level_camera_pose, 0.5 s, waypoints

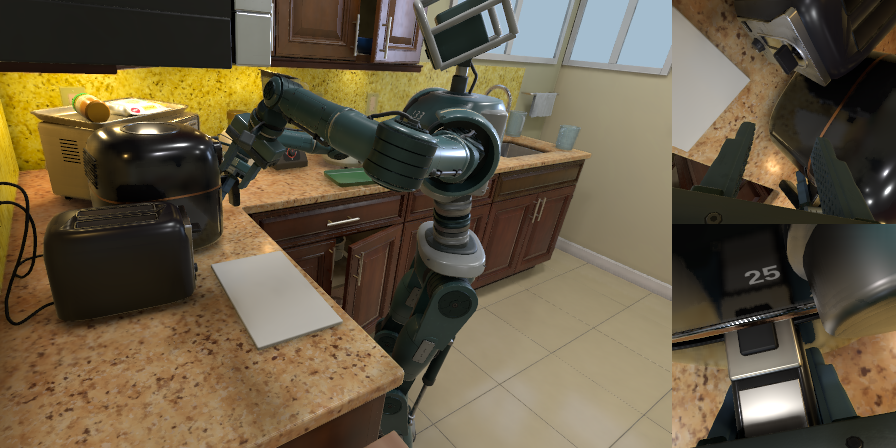R -317 448 1118, -43 82 -37, -65 0 76, 36. L -193 281 821, -51 84 21, -76 -55 36, 47. Base. Camera 549, 3 42 91, 100 -8 0
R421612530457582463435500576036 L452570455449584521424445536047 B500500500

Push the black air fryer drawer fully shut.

R420612529457582464436500577026 L420565454428565526441424527000
